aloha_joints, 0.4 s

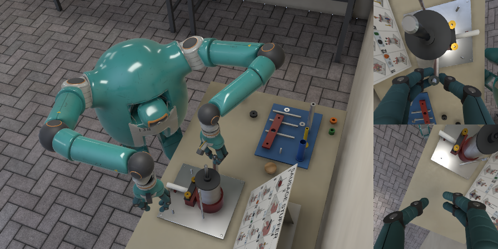R joints 122 49 -93 72 116 -91 -28, 545 -132 300, -1 0 -100, 27 96 0, 27, tips 0 -22 145, 12 22 147, -12 21 147. L joints 112 64 -87 119 -77 80 -73, 398 138 202, 3 2 -100, -87 -50 -3, 7, tips 0 12 145, 12 -12 146, -12 -12 146. Torso joints 466. Base. Camera 1216 -184 1463, -61 18 -77, 39 92 -10
[1.948, 1.119, -1.512, 2.081, -1.344, 1.397, -1.277, 0.06, 0.000, 0.012, 0.145, 0.012, -0.012, 0.146, -0.012, -0.012, 0.146, 2.128, 0.860, -1.618, 1.259, 2.030, -1.592, -0.495, 0.21, 0.000, -0.022, 0.145, 0.012, 0.022, 0.147, -0.012, 0.021, 0.147, 0.466, 0.000, 0.000, 0.000]

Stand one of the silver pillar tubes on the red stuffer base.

[1.909, 1.110, -1.529, 2.089, -1.393, 1.367, -1.267, 0.00, 0.000, -0.007, 0.136, 0.012, 0.003, 0.140, -0.012, 0.004, 0.139, 2.128, 0.857, -1.618, 1.254, 2.030, -1.593, -0.497, 0.22, 0.000, -0.023, 0.145, 0.012, 0.021, 0.147, -0.012, 0.022, 0.147, 0.466, 0.000, 0.000, 0.000]
